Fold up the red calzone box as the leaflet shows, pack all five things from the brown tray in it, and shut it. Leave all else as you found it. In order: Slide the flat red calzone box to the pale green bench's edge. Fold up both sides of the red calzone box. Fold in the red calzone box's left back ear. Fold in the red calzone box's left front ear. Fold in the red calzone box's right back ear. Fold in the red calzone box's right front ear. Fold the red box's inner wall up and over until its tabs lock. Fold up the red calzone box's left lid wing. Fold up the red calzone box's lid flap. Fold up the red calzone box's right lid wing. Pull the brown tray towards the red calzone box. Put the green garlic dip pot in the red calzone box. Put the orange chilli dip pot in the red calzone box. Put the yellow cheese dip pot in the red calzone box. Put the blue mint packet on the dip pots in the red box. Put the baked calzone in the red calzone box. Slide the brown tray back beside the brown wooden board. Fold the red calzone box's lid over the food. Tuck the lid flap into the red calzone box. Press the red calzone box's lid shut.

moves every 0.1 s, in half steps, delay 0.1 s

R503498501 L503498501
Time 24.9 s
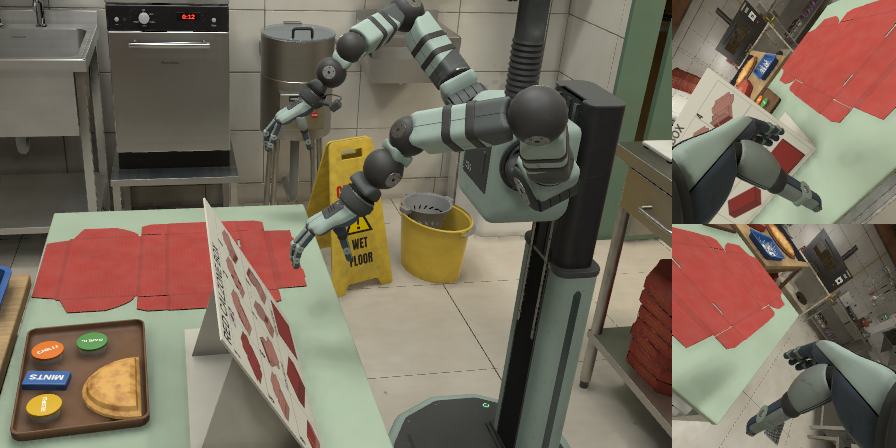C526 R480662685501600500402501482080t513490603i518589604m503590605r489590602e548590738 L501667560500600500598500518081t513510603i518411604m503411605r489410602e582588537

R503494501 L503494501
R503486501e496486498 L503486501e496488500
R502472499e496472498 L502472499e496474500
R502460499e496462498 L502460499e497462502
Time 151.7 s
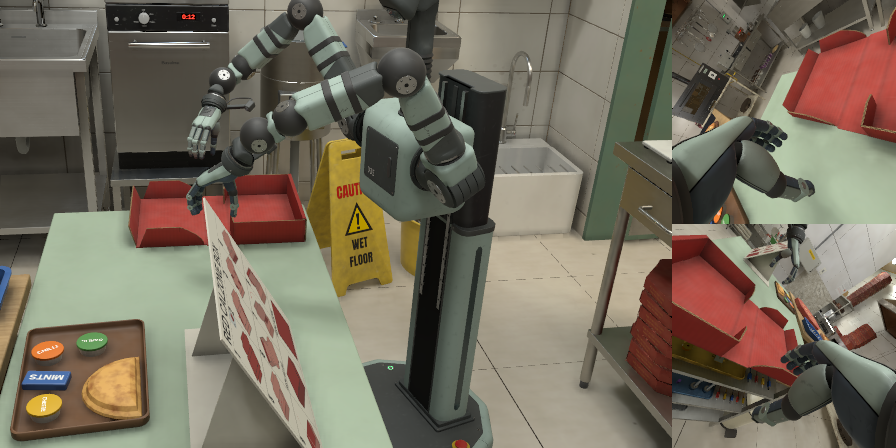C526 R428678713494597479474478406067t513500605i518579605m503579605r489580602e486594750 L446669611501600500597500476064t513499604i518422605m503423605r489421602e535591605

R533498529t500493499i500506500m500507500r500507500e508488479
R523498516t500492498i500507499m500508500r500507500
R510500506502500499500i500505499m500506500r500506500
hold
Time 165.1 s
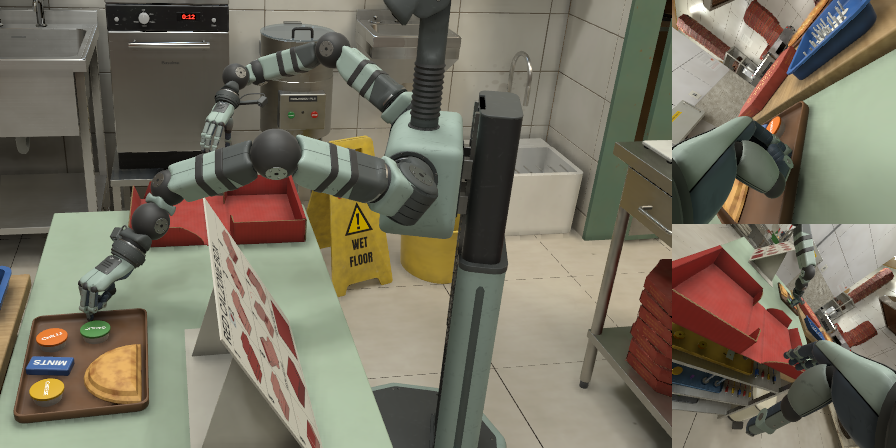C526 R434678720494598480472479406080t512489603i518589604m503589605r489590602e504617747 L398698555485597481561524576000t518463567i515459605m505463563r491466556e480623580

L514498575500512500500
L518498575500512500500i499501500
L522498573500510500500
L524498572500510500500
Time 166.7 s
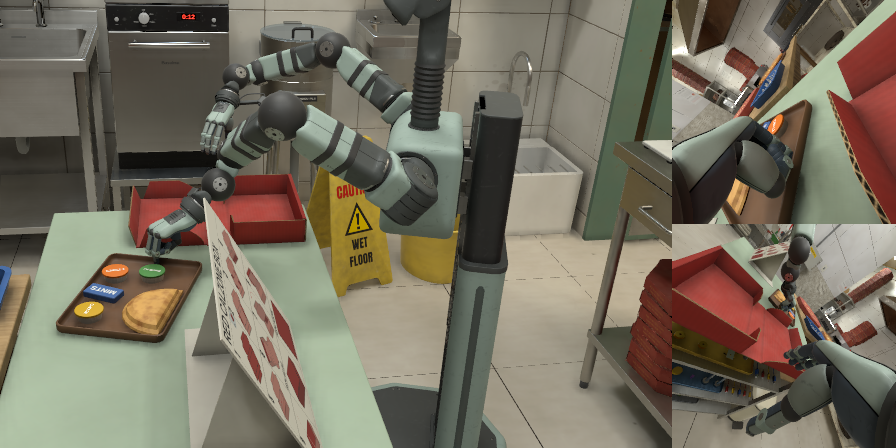C526 R434678720494598480472479406080t512489603i518589604m503589605r489590602e504617747 L416698606480597486578525557000t518463567i515461604m505463563r491466556e481612597

L500414493i499500500
L502412496i500499500
L502412496i500498501e536458502
L502420496e535462508
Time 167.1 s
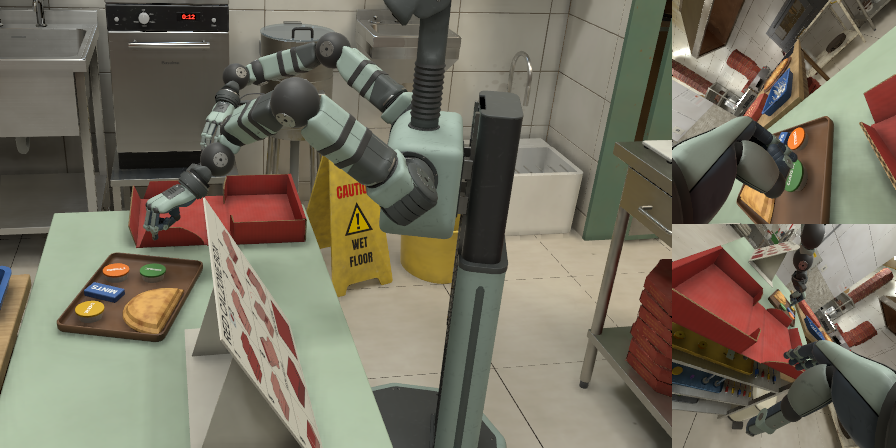C526 R434678720494598480472479406080t512489603i518589604m503589605r489590602e505617747 L416681606480597486578525557000t518463567i515461604m505463563r491466556e488604594

L502448499i500499500
Li500499500
L502498499
hold
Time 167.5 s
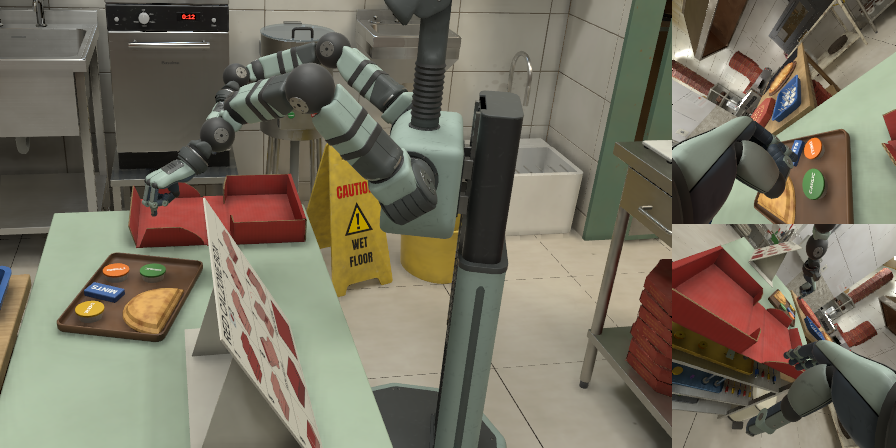C526 R434678720494598480472479406080t512489603i518589604m503589605r489590602e504617747 L416670606480597486578524557000t518463567i515462604m505463563r491466556e493598595

Li500499501
hold
R503498498 L501498497
Li499498501
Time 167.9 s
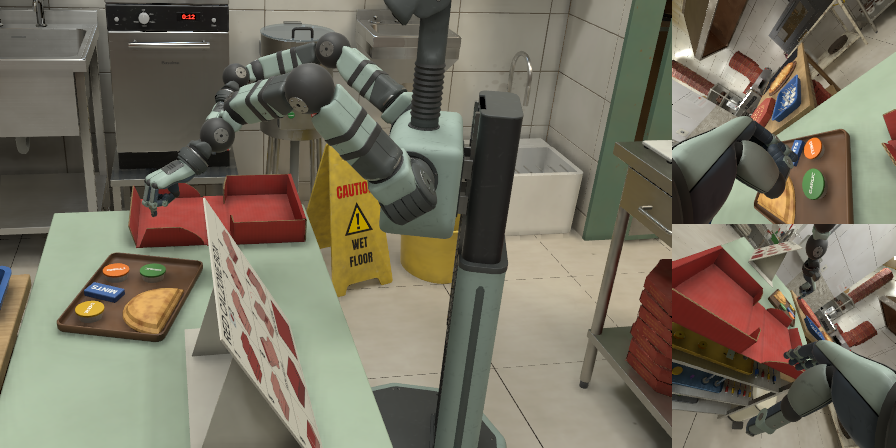C526 R434678720494598480472479406080t512489603i518589604m503589605r489590602e504617747 L416670605480597486578524557000t518463567i515461604m505463563r491466556e493598595

R502498496
hold
R503498498
hold
L502500496499508498500
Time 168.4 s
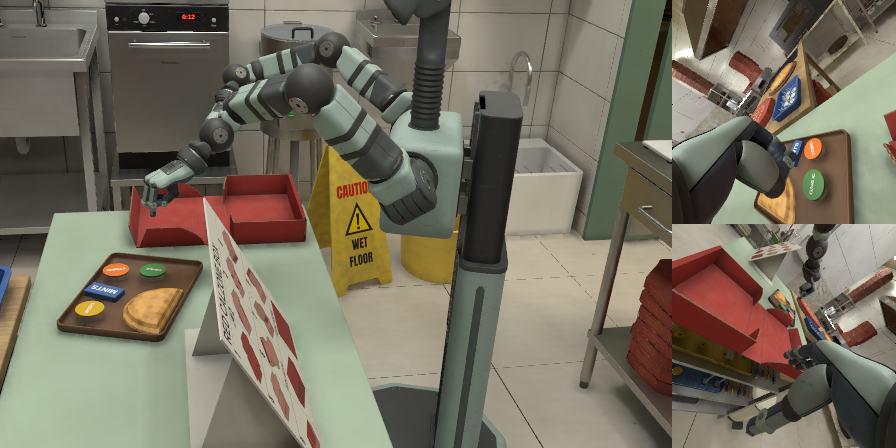C526 R434678720494598480472479406080t512489603i518589604m503589605r489590602e504617747 L415670605480597486578524557000t518463567i515460604m505463563r491466556e493598595

L503502494500522496500
L503502489500532496500
L505502488499534494500
L505502488499536494500
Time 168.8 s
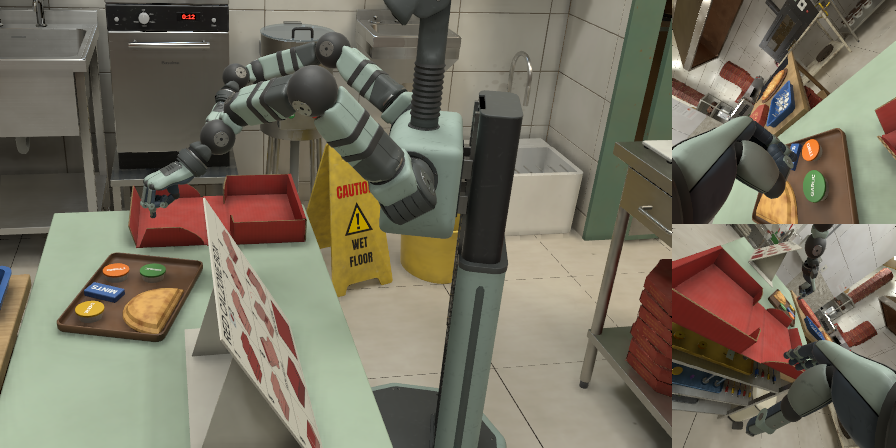C526 R434678720494598480472479406080t512489603i518589604m503589605r489590602e504617747 L415671604481597488586523546000t518463567i515460604m505463563r491466556e495598588

L502504492499536494500
L501504490500534496500
L501504490500534496500
L504502491499536494500
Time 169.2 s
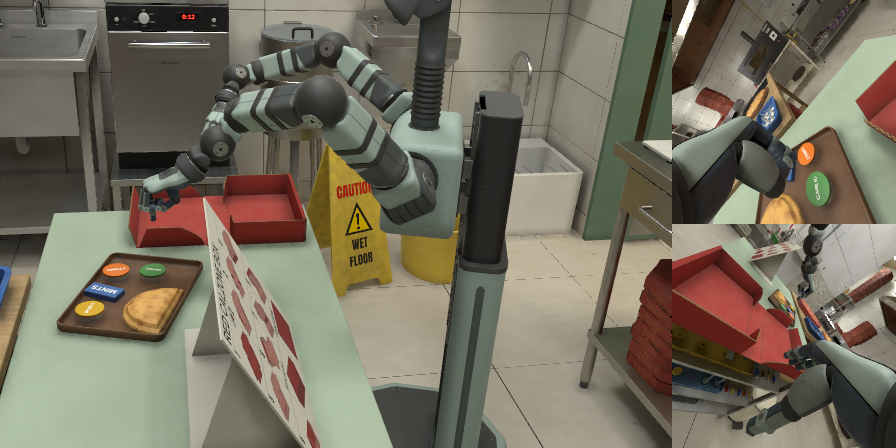C526 R434678720494598480472479406080t512489603i518589604m503589605r489590602e504617747 L416672602482598492596519522000t518463567i515460604m505463563r491466556e499599577

L504502491499536494500
L502502492500536496500
L501502490499534494500
L501502490499534494500
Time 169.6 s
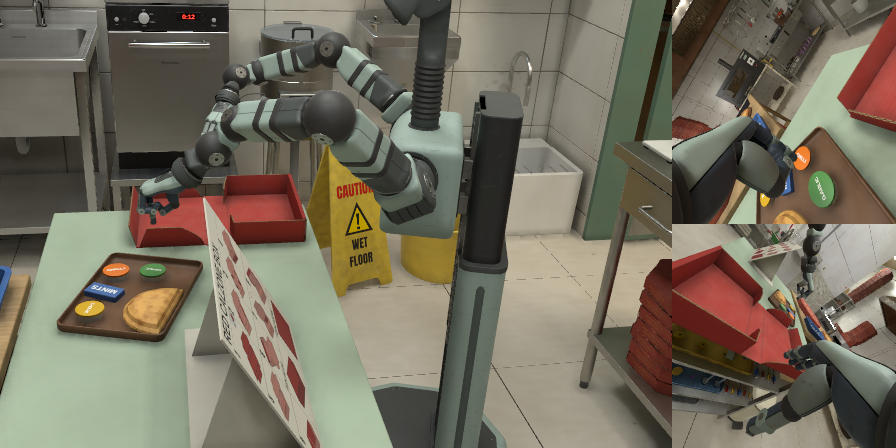C526 R434678720494598480472479406080t512489603i518589604m503589605r489590602e504617747 L416673601484599495599516496000t518463567i515460604m505463563r491466556e503603566

L502502492499536494500
L504502491500536496500
L504502491500534496500
L502502492499534494500
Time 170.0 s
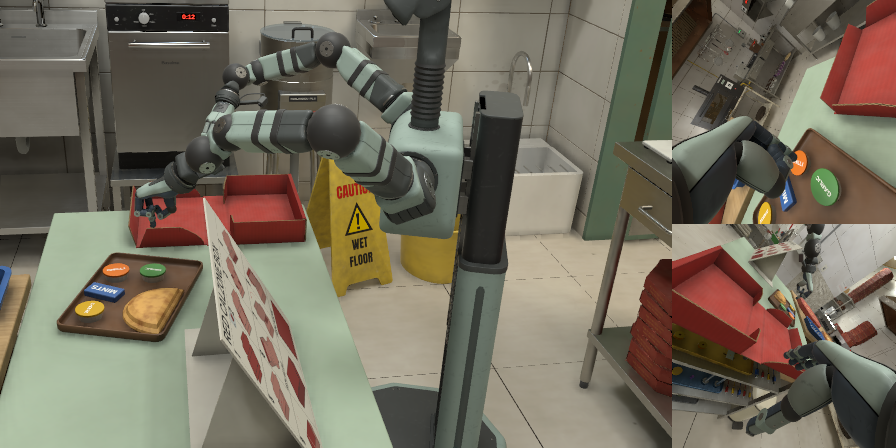C526 R434678720494598480472479406080t512489603i518589604m503589605r489590602e504617747 L416674598488599498594511467000t518463567i515460604m505463563r491466556e505608559

L502502492499534494500
L502502492499536494500
L502502492499534494500
L502502492499534494500
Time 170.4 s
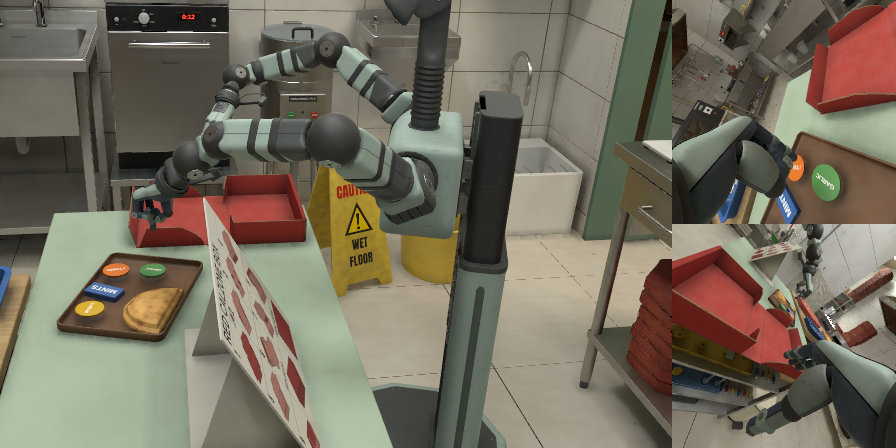C526 R434678720494598480472479406080t512489603i518589604m503589605r489590602e504617747 L416674597492600500585507447000t518463567i515460604m505463563r491466556e505610558

L502502492499536494500
L502502492499536494500
L502502492500534496500
L501502495500530496500
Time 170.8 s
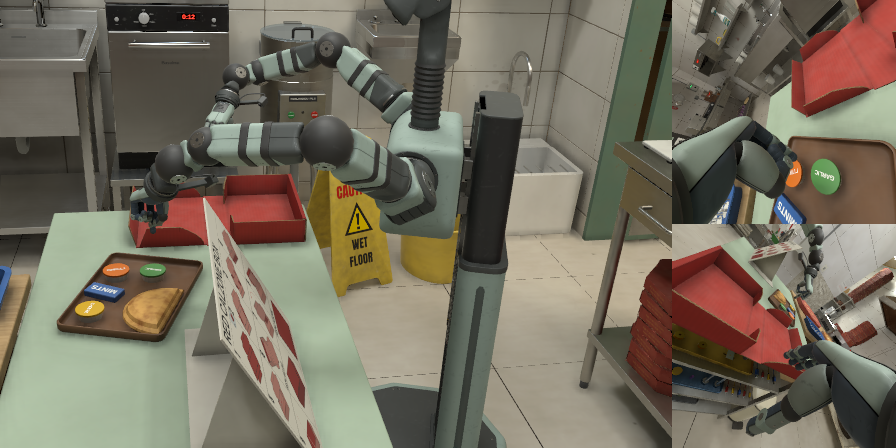C526 R434678720494598480472479406080t512489603i518589604m503589605r489590602e504617747 L416675594497600500566502425000t518463567i515460604m505463563r491466556e501611560

L501502495500524496500
L502500496500518496500
L502500496499514498500
L502498499500510500500
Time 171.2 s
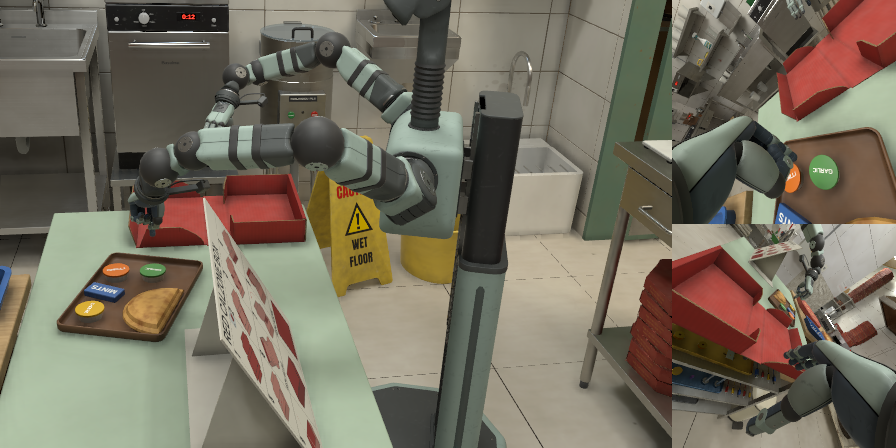C526 R434678720494598480472479406080t512489603i518589604m503589605r489590602e504617747 L416676593500600500552500415000t518463567i515460604m505463563r491466556e498612562

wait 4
L503500501
hold
hold
hold
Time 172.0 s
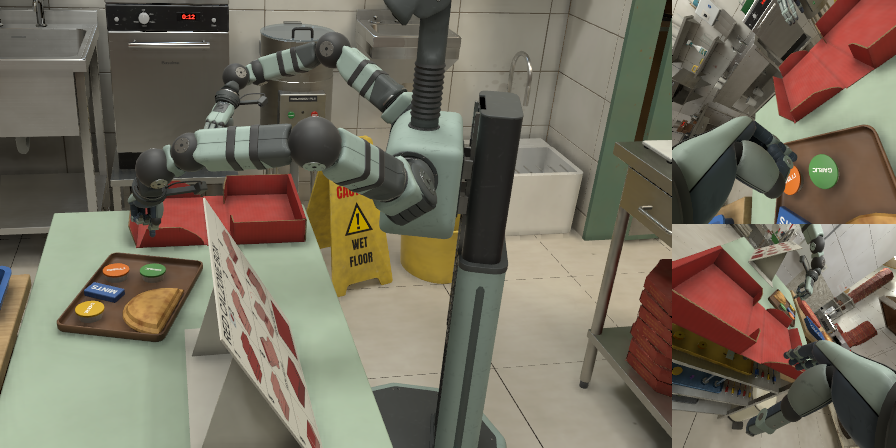C526 R434678720494598480472479406080t512489603i518589604m503589605r489590602e504617747 L416676593500600500549501413000t518463567i515460604m505463563r491466556e497613562

Lt500500502i500497501
Lt499501515i499485504m500499509
Lt497516532i501469503m499491526
Lt496536535i502462501m499467540
Lt496545522i504467498m500450533
Lt498534507i505475496m501459517
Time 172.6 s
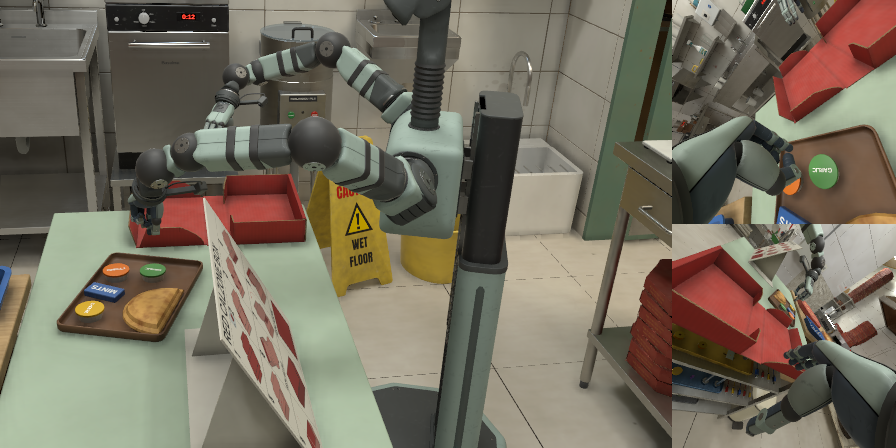C526 R434678720494598480472479406080t512489603i518589604m503589605r489590602e504617747 L416676593500600500549501413015t515474597i515437609m504456588r491466556e497613562

Lt499518498i504484496m502475502
Lt500508498m501489499
hold
Lt500499501i501499500m500501500
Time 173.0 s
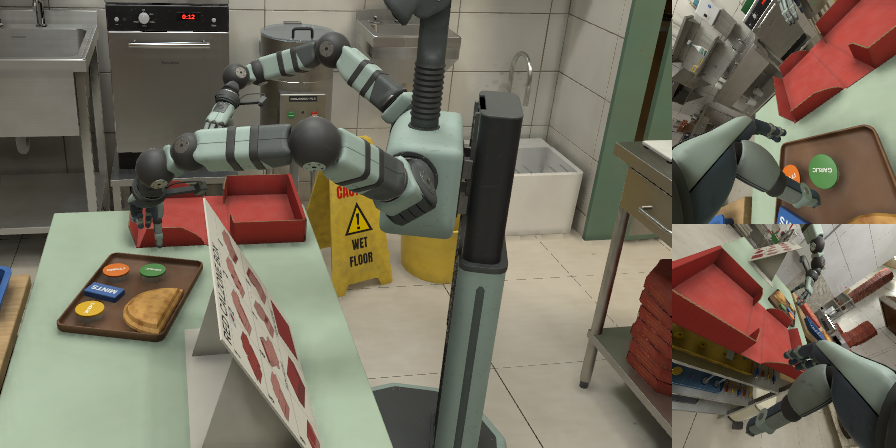C526 R434678720494598480472479406080t512489603i518589604m503589605r489590602e504617747 L416676593500600500549501413081t513509603i519414605m505412605r491466556e497613562

L503506501t500498501m500502500
L502516499t500495501
L503522498i500502500m500503500
L502522496t500494501i500501500r500500499
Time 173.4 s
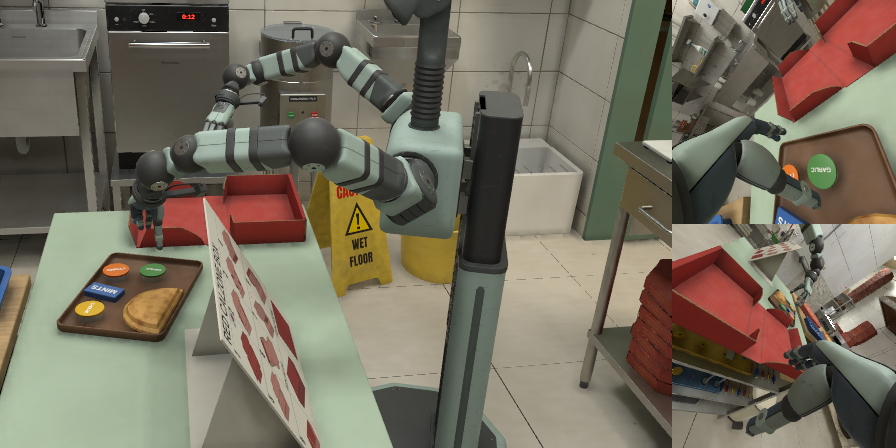C526 R434678720494598480472479406080t512489603i518589604m503589605r489590602e504617747 L416678593500600500549500413081t513508604i520414605m505413605r491466556e497613562

L502522496t500498500i500499500m500501500r500501500
L503522498t500496500i500501500m500503500
L502522499t500496500i500505500m500506500
L502524499t499495500i500505500
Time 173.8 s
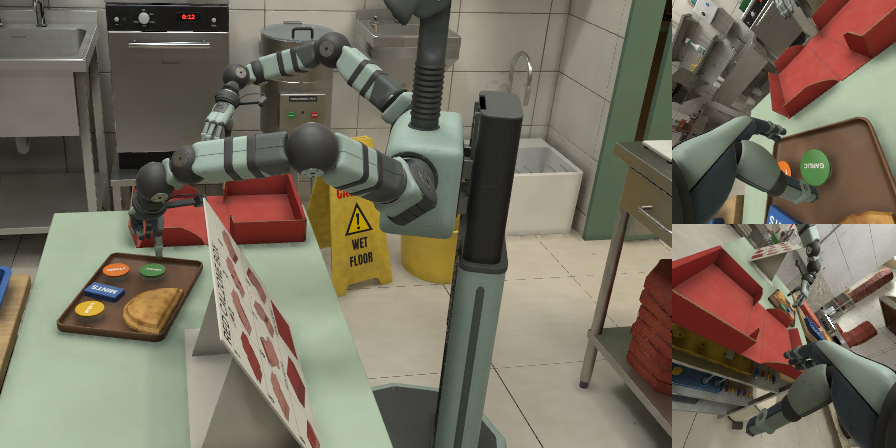C526 R434678720494598480472479406080t512489603i518589604m503589605r489590602e504617747 L416683592500600500549500413076t513503604i520414605m505415605r491466556e496615561

L502532499i500504499m500506500
L504544500t500496500i500504500m500505500
L502542499t500496500i500505500m500505500
L502530499t500497500i500502500m500501500
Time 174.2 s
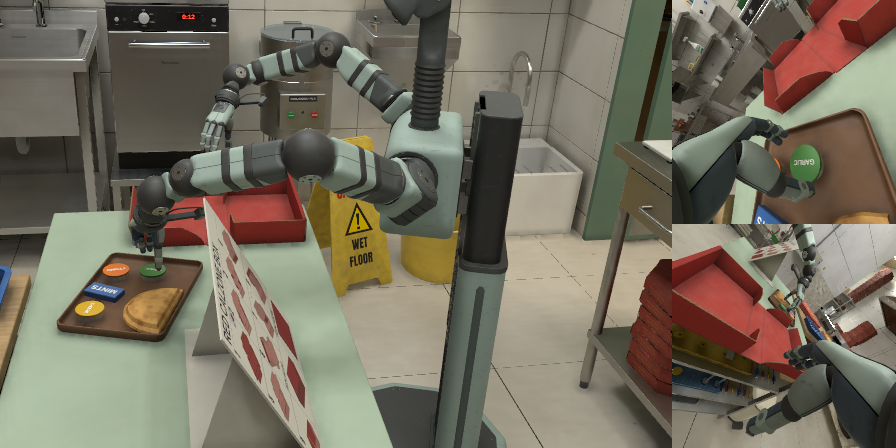C526 R434678720494598480472479406080t512489603i518589604m503589605r489590602e504617747 L416690592500600500549500413064t512498604i520421605m505423605r491467556e494618560

L501518502t500493500i500504500m500503500r500499499
L504512502t500498500i500502500r500499500e492514498
L503510501t500496500i500505500m500505500
L502510499t500497500i500505500m500505500
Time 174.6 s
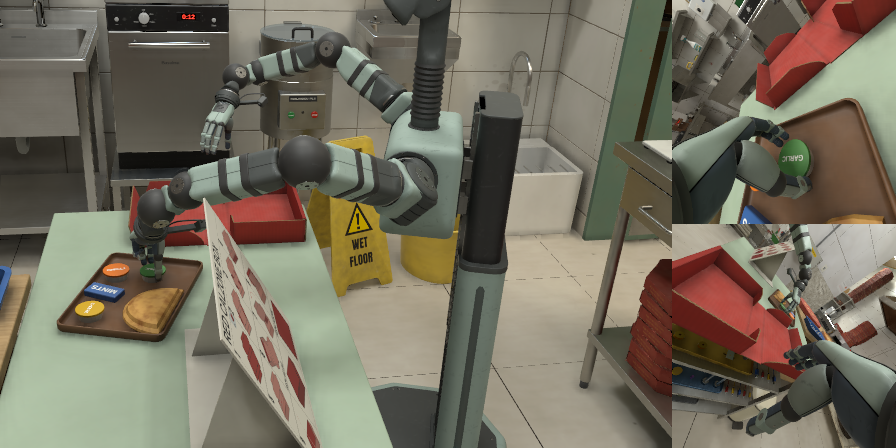C526 R434678720494598480472479406080t512489603i518589604m503589605r489590602e504617747 L416695592500600500549500413055t513493605i520425605m505426605r491466555e493621560

Lt500496500i500505500m500505500
L503502501t500496500i500505500m500505500
Li500501500m500501500
Lt500493500i500503500m500503500r500500498
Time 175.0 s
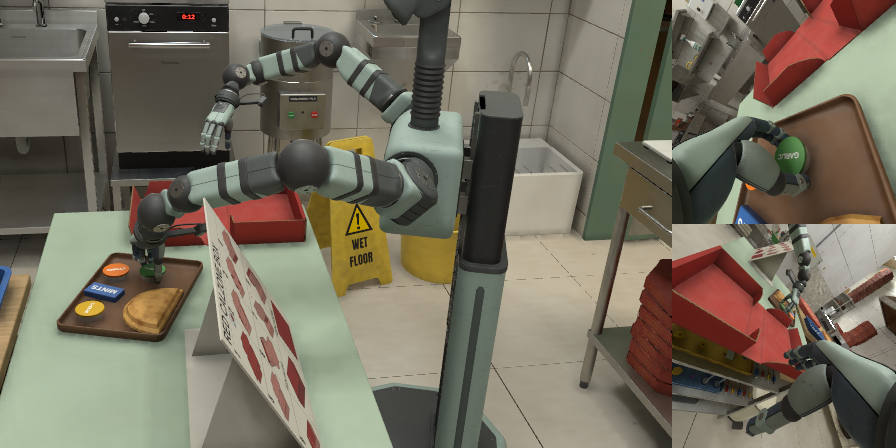C526 R434678720494598480472479406080t512489603i518589604m503589605r489590602e504617747 L416697592500600500549500413046t513490605i520431605m505432605r491466556e493622559

Lt501488499i499505500m500504499
Lt501488499m500505499r500500497
L501496502t501487498i499508499m500508498
L501490502m500508499r500500498
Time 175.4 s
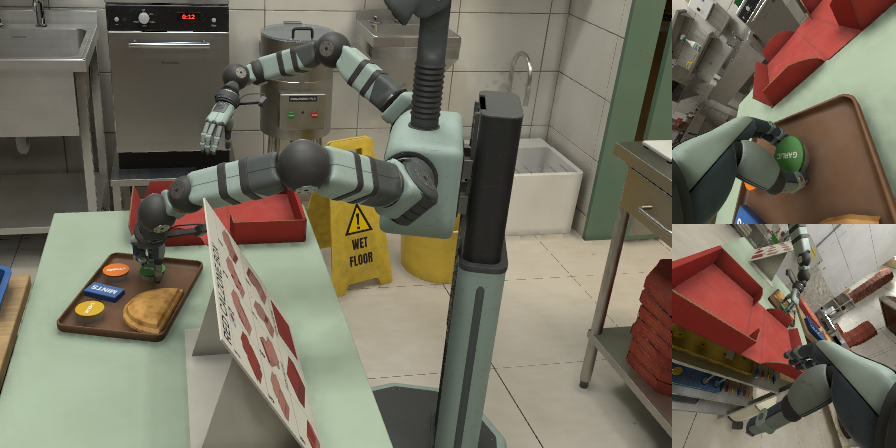C526 R434678720494598480472479406080t512489603i518589604m503589605r489590602e504617747 L416697592500600500549500413042t513487605i520432605m505432605r491466554e493622559

L503480501i500508499r500500498
L504458500t500488498r500500498
L504436500r500500498
L503414501
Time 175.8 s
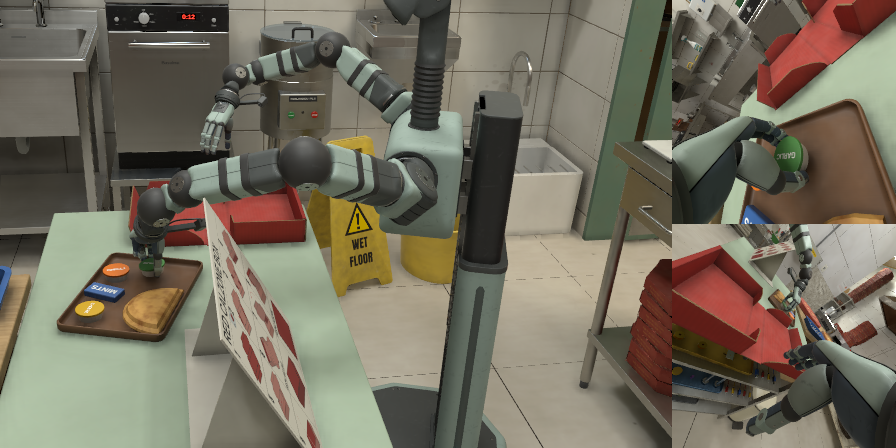C526 R434678720494598480472479406080t512489603i518589604m503589605r489590602e504617747 L416691592500600500549500413040t513486604i520434605m505434605r491466551e495618560

L503404501r500499498
L504432502
L503474501499500498500
Lr500499498
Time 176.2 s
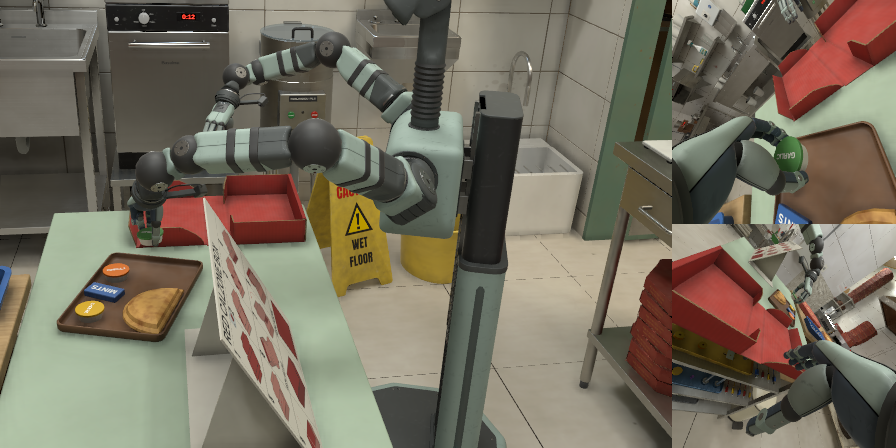C526 R434678720494598480472479406080t512489603i518589604m503589605r489590602e504617747 L416676592499600500549501413040t513486604i520434605m505434605r491465549e497613561

hold
hold
hold
L532498535500502500500
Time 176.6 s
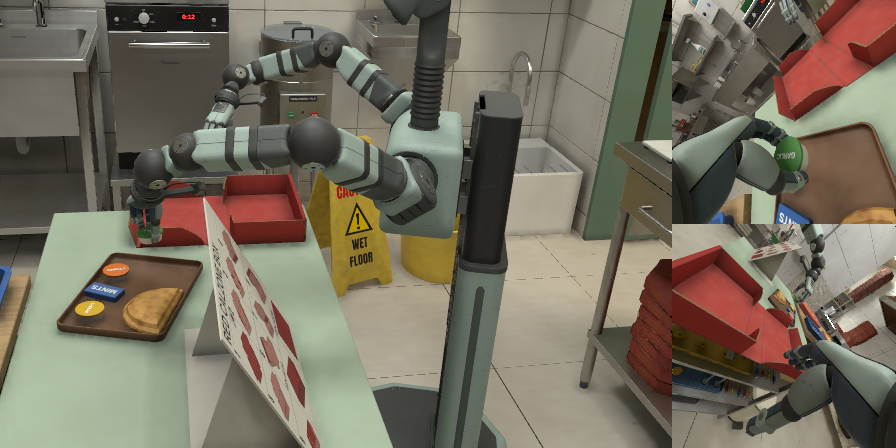C526 R434678720494598480472479406080t512489603i518589604m503589605r489590602e504617747 L416676592500600500549500413040t513486604i520434605m505434605r491464547e497613562

L561498569500504500500
L573494585499506503500e530484487
L573496585498506501500
L572498583500506500500
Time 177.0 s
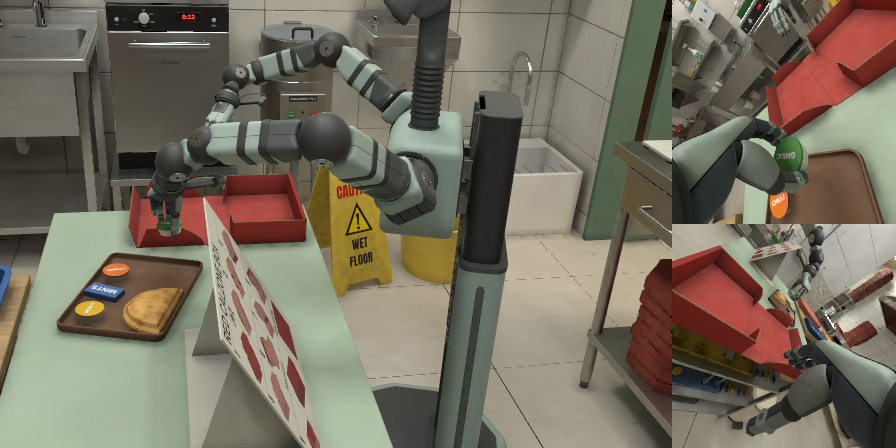C526 R434678720494598480472479406080t512489603i518589604m503589605r489590602e504617747 L425676604500600500547500412040t513486604i520434605m505434605r491464547e502610560

L572498583
L571498581500504500500
L571498581500506500500
L572498583500506500500
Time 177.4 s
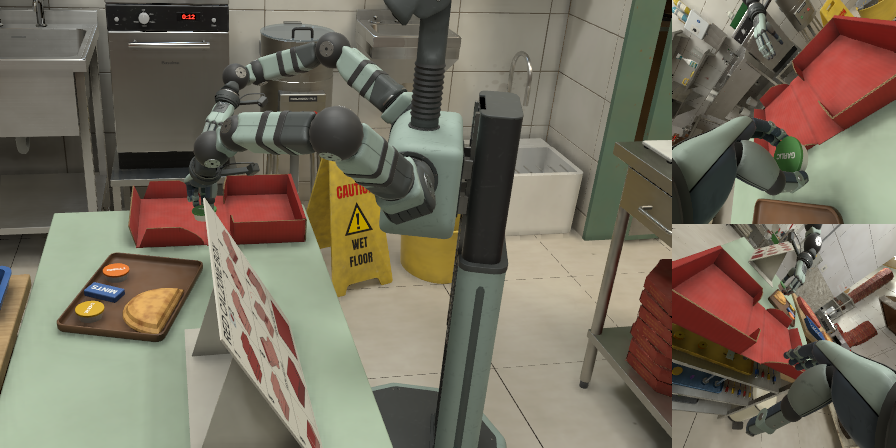C526 R434678720494598480472479406080t512489603i518589604m503589605r489590602e504617747 L442675624500600500544500410040t513486604i520434605m505434605r491464547e506605561

L571498581500506500500
L571498581500506500500
L569498582502506499500e489482537
L569498582502506499500e488480542
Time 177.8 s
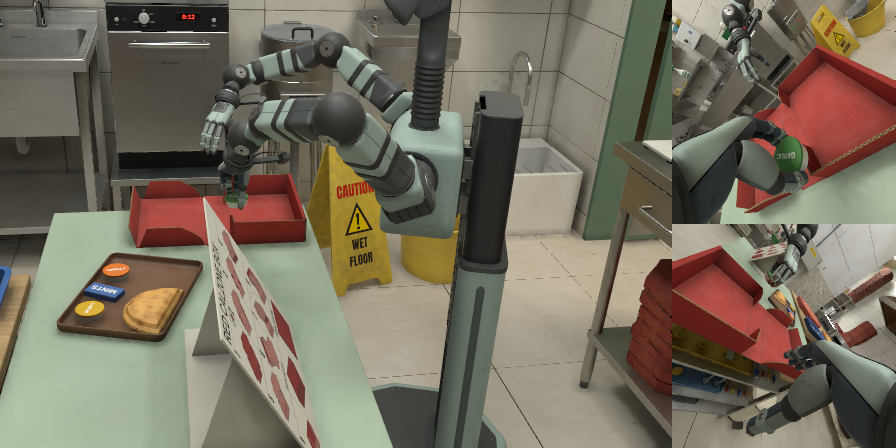C526 R434678720494598480472479406080t512489603i518589604m503589605r489590602e504617747 L457675642499600500540500408040t513486604i520434605m505434605r491464547e506600567

L570502580500506500500e485476550
L567512574e483478558
L558530568500504500500
L537562543
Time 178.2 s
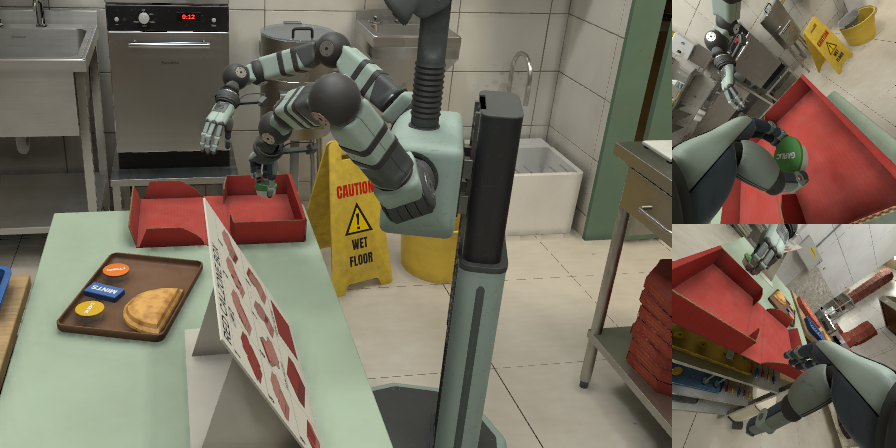C526 R434678720494598480472479406080t512489603i518589604m503589605r489590602e504617747 L469676657499600500537500407040t513486604i520434605m505434605r491464547e504596576

L516586519502502499500
L505580501
L502560496
L502540496
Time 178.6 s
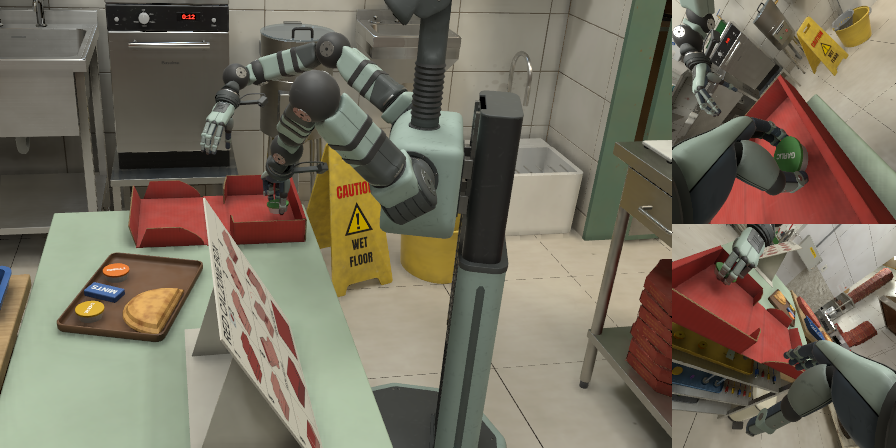C526 R434678720494598480472479406080t512489603i518589604m503589605r489590602e504617747 L474691664500600500535500406040t513486604i520434605m505434605r491464547e495600585

L503526498t501491499i499505500m500506499
L502512499t500497500i500502500m500502500
Lt500501500i500499500m500499500
hold
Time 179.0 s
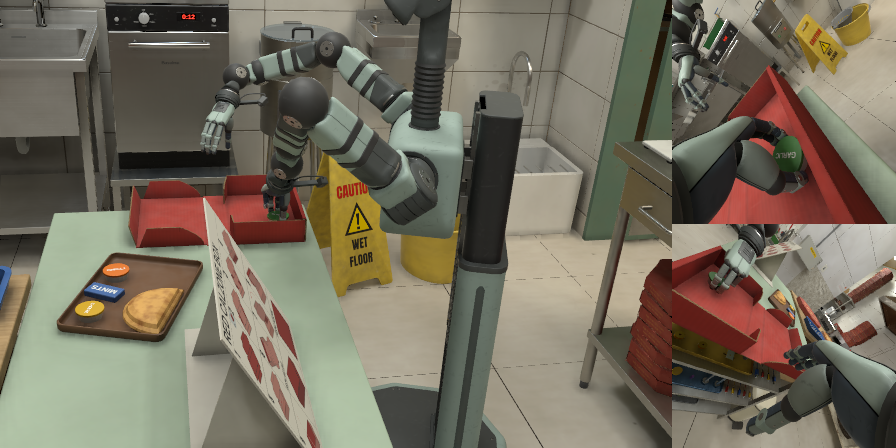C526 R434678720494598480472479406080t512489603i518589604m503589605r489590602e504617747 L474697663500600500535500406040t513487604i520434605m505434605r491464547e491603587

Li500499500m500498500
Lt500501500i500499500m500498500
L502498499t500503500i500496500m500496500
Lt500508500i500492500m500492500r500501502
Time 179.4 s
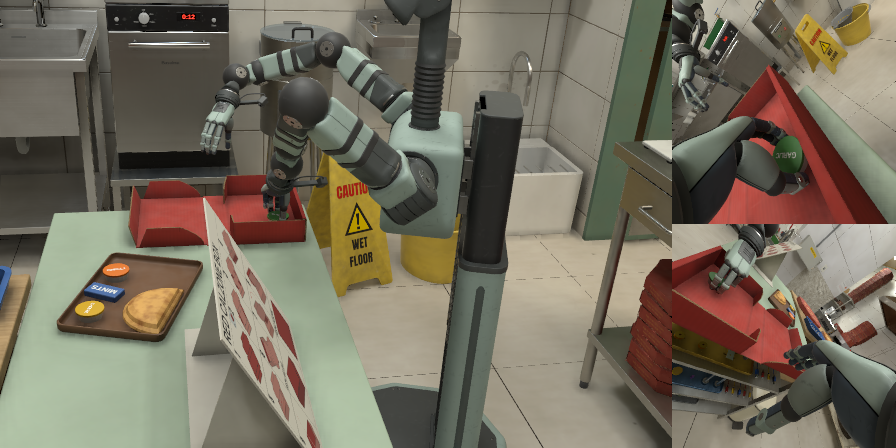C526 R434678720494598480472479406080t512489603i518589604m503589605r489590602e504617747 L474697663500600500535500406044t512489604i520432605m505432605r491464547e491603587

L502490499m500492500r500502505
L502472499t500505500i500496500m500496500r500502506
L502448499r500501505
L502420499i500501500m500501500r500500504
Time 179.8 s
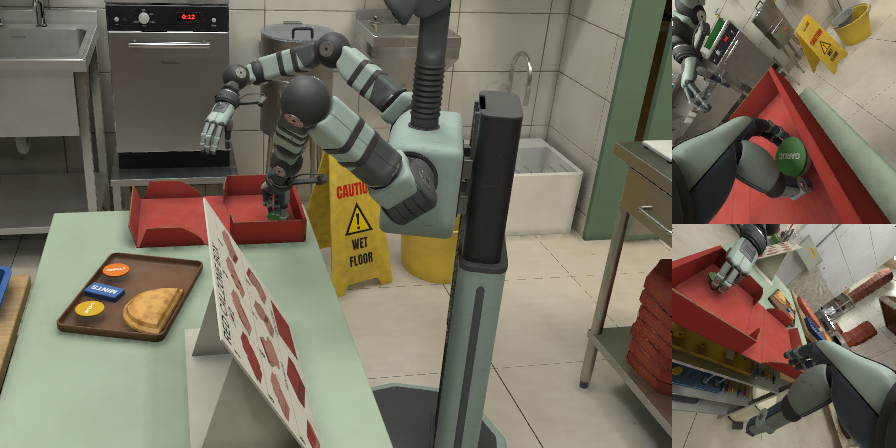C526 R434678720494598480472479406080t512489603i518589604m503589605r489590602e504617747 L474695663500600500535500406058t512495604i520425605m505425605r491466551e493601586

L494412490
L474424471
L452446454i500499500e519510449
L437474440
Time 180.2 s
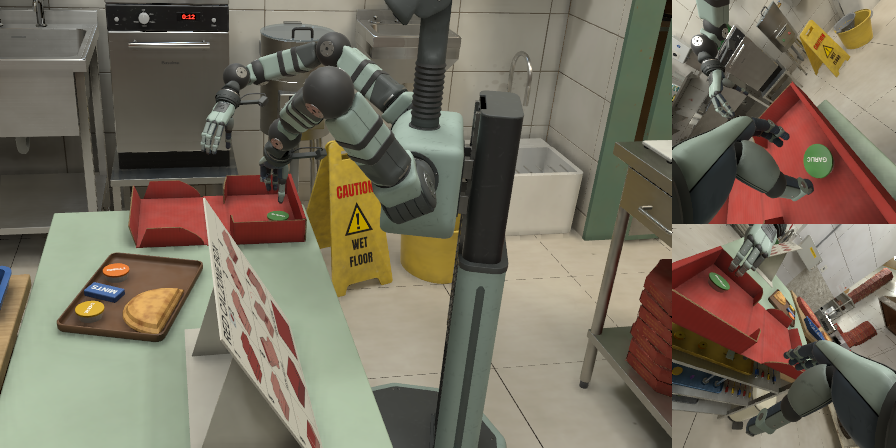C526 R434678720494598480472479406080t512489603i518589604m503589605r489590602e504617747 L472678661500600500535500406058t512496604i520426605m505425605r491466555e503596579

L427494431t500501500m500499500
L426500430
L429498430
L429498430500502500500
